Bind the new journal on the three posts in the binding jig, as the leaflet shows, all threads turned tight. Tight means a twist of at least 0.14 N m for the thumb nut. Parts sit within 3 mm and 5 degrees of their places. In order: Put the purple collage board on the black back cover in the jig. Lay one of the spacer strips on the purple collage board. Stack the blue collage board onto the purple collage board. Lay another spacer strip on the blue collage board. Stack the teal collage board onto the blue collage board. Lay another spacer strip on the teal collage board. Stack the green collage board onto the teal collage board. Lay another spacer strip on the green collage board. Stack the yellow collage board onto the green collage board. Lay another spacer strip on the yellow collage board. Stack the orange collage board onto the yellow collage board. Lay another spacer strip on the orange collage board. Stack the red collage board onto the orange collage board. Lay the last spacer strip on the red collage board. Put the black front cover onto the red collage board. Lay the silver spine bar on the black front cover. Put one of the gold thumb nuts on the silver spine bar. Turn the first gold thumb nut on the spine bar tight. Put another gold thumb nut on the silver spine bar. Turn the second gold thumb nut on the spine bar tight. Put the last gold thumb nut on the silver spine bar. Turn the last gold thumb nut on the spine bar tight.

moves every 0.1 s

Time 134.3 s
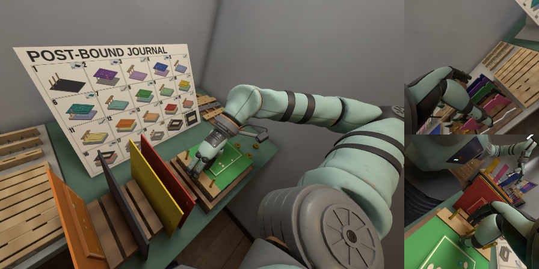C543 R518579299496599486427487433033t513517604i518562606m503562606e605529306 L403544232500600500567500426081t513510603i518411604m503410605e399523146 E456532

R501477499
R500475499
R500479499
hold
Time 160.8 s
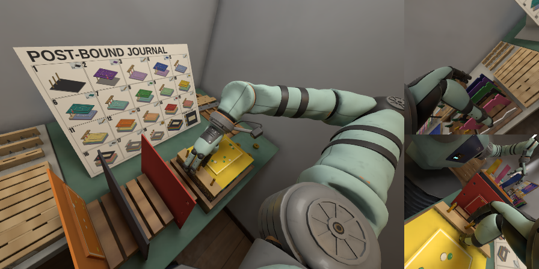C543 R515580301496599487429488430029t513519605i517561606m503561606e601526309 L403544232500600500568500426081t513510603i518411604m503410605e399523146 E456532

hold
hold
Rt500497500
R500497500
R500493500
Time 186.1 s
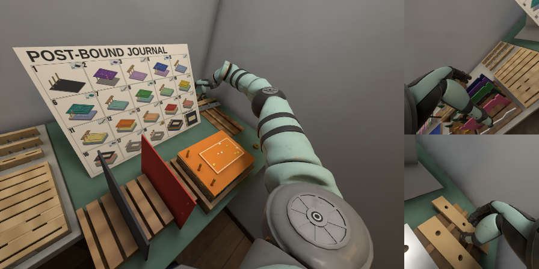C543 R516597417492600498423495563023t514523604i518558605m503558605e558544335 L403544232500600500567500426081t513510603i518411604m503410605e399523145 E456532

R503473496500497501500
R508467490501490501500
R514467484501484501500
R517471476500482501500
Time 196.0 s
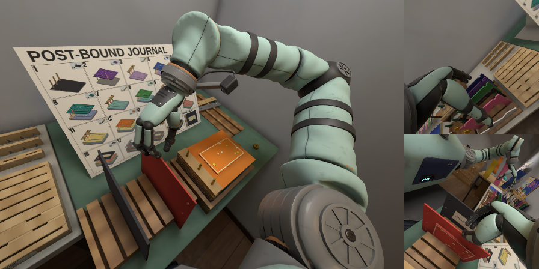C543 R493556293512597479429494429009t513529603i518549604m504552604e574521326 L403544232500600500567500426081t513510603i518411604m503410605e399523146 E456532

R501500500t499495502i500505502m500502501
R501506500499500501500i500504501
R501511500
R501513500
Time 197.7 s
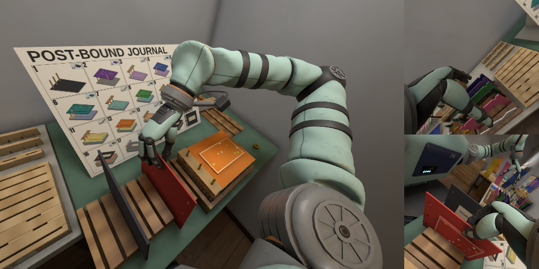C543 R493565293511597478429492430001t512532605i518546606m504546606e575523327 L403544232500600500568500426081t513510603i518411604m503410605e399523146 E456532

Rt501505498i500496498m500499499
Rt502514494i499491496m500497498
Rt503522489i498486493m500494496
Rt503524488i498484492m500493496
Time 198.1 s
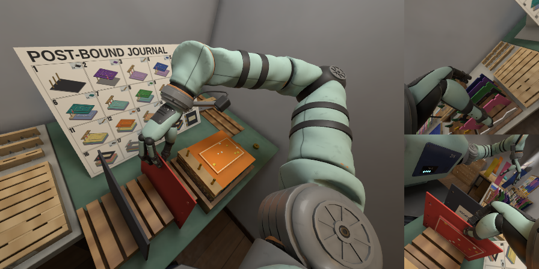C543 R493565293511597478429492430000t512535604i516545605m503545605e575523327 L403544232500600500568500426081t513510603i518411604m503410605e399523146 E456532

Ri499483492m501492496
Rt505522489
Ri499487494
hold
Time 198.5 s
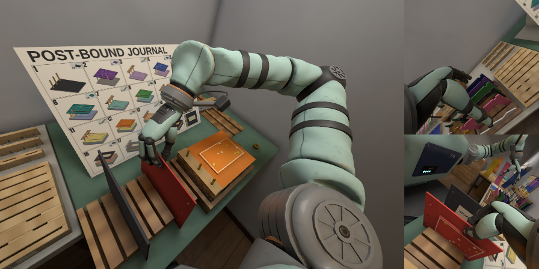C543 R493565293511597478429492430000t513535604i517545605m505545605e575523327 L403544232500600500567500426081t513510603i518411604m503410605e399523146 E456532

hold
hold
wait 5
R501485500
R502470501
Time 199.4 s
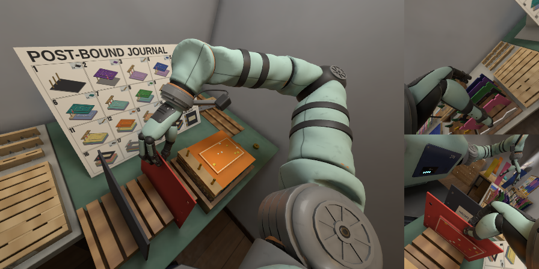C543 R493563293511597478430492429000t513535604i515545605m505545605e575523327 L403544232500600500567500426081t513510603i518411604m503410605e399523146 E456532

R503457501
R503449501
R503446501
R503450502499500499500e492485497
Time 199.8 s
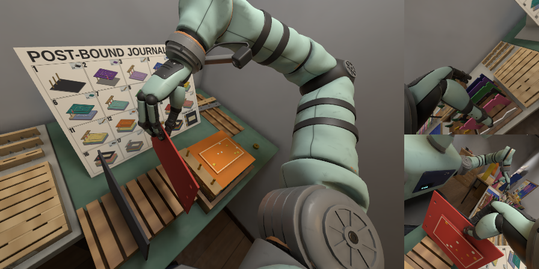C543 R494542294511597478429492430000t514536604i515546605m505544605e574518326 L403544232500600500568500426081t513510603i518411604m503410605e399523146 E456532

R503466503499504494500e491487498
R504483504499508489500e491494501
R506492508499510486500
R507495510499511485500
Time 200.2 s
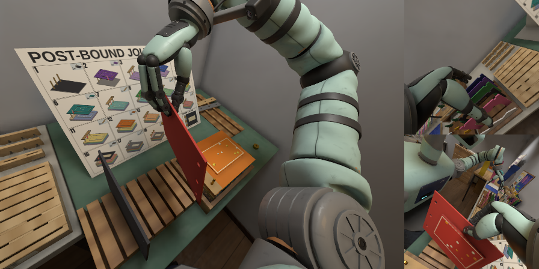C543 R496533297522594475422502437000t514536604i515546605m505544604e572515325 L403544232500600500568500426081t513510603i518411604m503410605e399523146 E456531

R509496512499511486500
R510496513499511486500
R511498514499511485500
R512501515500511485500
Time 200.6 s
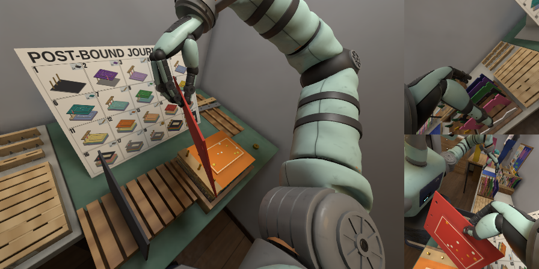C543 R500532303538587468415519451000t514536604i515546605m505544604e571514325 L403544232500600500568500426081t513510603i518411604m503410605e399523146 E456532

R512502515500511485500
R512503515499511485500
R513505516499510486500
R514507516500510486500
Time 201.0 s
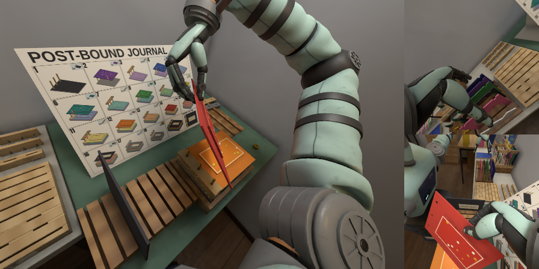C543 R506534310550576459414537465000t514536604i515546605m505544604e572515325 L403544232500600500568500426081t513510603i518411604m503410605e399523146 E456532

R514509516500511485500
R513510516499511485500
R513511516499510485500
R514513516500510485500
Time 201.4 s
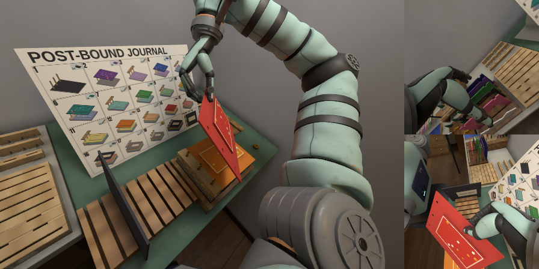C543 R512538317558563448420556479000t514536604i515546605m505544604e573517325 L403544232500600500568500426081t513510603i518411604m503410605e399523146 E456532

R514515515500511486500
R514516515499511486500
R514517515499510485500
R513519514500510485500
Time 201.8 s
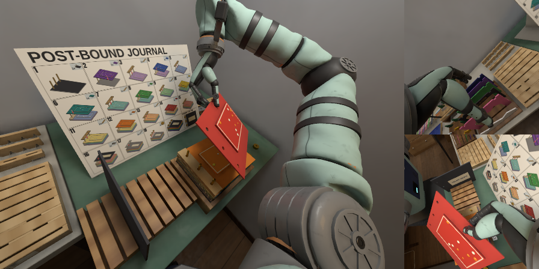C543 R518545324561549437432572490000t514536604i515546605m505544604e574519325 L403544232500600500568500426081t513510603i518411604m503410605e399523146 E456532

R513520514500511485500
R513520513499511486500
R513521512499510486500
R512522512500510485500
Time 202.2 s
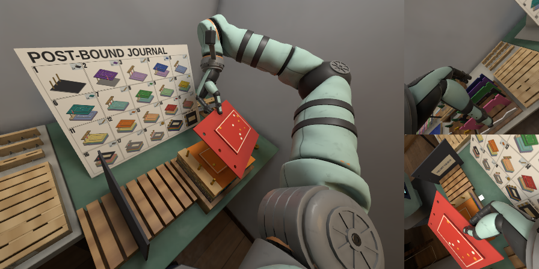C543 R524555330559534427449586499000t514536604i515546605m505544604e574521326 L403544232500600500568500426081t513510603i518411604m503410605e399523146 E456532

R511522511500511485500e494502503
R511521509500511486500
R509518507500510486500
R507516505499509487500
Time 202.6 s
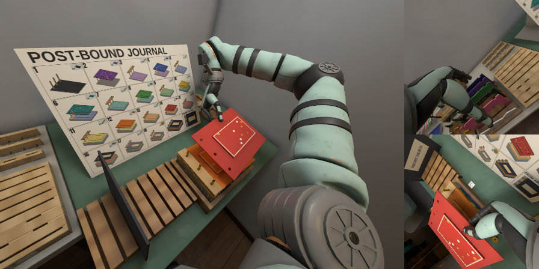C543 R528564334552521417470595505000t514536604i515546605m505544604e573523328 L403544232500600500568500426081t513510603i518411604m503410605e399523146 E456532

R505510503500508490500
R503505501500505493500
R501501499500502496500
hold
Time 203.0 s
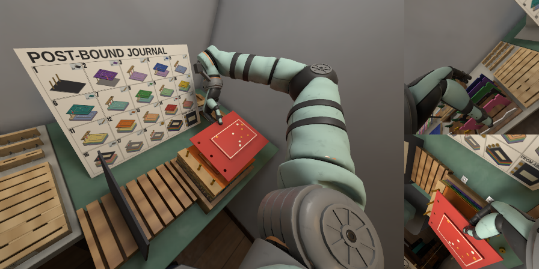C543 R529568335547514413481598506000t514536604i515546605m505544604e571524328 L403544232500600500568500426081t513510603i518411604m503410605e399523145 E456532

hold
hold
R497500495495501504500
R492502490491502508500
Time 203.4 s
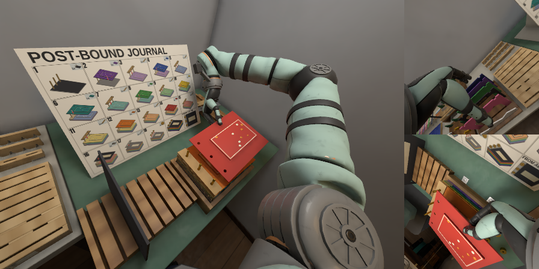C543 R528568334546513412479598503000t514536604i515546605m505544604e571524329 L403544232500600500568500426081t513510603i518411604m503410605e399523146 E456531

R490502488492502506500
R490500488496502503500
R493499492
hold
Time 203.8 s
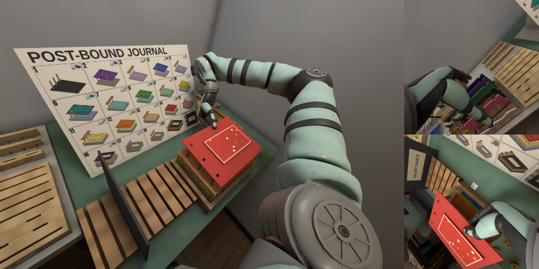C543 R524569330543509410473596496000t514536604i515546605m505544604e571526329 L403544232500600500568500426081t513510603i518411604m503410605e399523146 E456532

hold
hold
R500500497499501500500
R499501496
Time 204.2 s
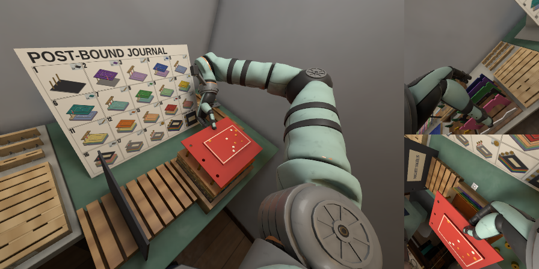C543 R524569330543508410473596496000t514536604i515546605m505544604e572527329 L403544232500600500568500426081t513510603i518411604m503410605e399523146 E456532

R499502497500501500500
R500503498
R500504499500500499500
R500503499501500499500
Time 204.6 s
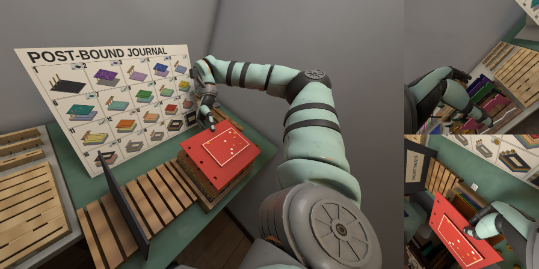C543 R523571329542508410474596496000t514536604i515546605m505544604e571527330 L403544232500600500568500426081t513510603i518411604m503410605e399523146 E456532

R501503499501500499500
R501502498501500499500
R500502498501500498500
R500503499500500497500
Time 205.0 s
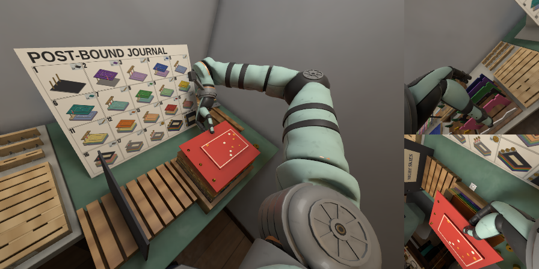C543 R523573329542509410476597498000t514536604i515546605m505544604e571528330 L403544232500600500568500426081t513510603i518411604m503410605e399523146 E456532

R500504499499501496500
R500504499499501496500
R500502499499500497500
R501500499
